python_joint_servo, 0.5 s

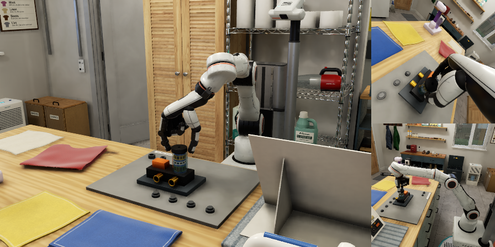R joints -11 32 52 -76 117 48, 718 -12 152, -1 0 -100, 17 -98 0, 36, tips 22 28 176, 21 107 178, 9 62 97, -14 57 85, -31 58 76. Torso joints 376. Base. Camera 1719 571 578, -84 -47 -29, -48 88 -2
arm.servo_j([-0.185, 0.560, 0.914, -1.334, 2.042, 0.830])
arm.gripper.move(0.036)
arm.move_thumb(0.022, 0.028, 0.176)
arm.move_index(0.021, 0.107, 0.178)
arm.move_middle(0.009, 0.062, 0.097)
arm.move_ring(-0.014, 0.057, 0.085)
arm.move_little(-0.031, 0.058, 0.076)
torso.move(0.376)
base.move(0.000, 0.000, 0.000)

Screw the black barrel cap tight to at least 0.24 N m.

arm.servo_j([-0.092, 0.252, 1.356, -0.823, 1.258, 0.515])
arm.move_thumb(0.021, 0.028, 0.176)
arm.move_middle(0.009, 0.062, 0.105)
arm.move_ring(-0.014, 0.057, 0.091)
arm.move_little(-0.030, 0.056, 0.084)
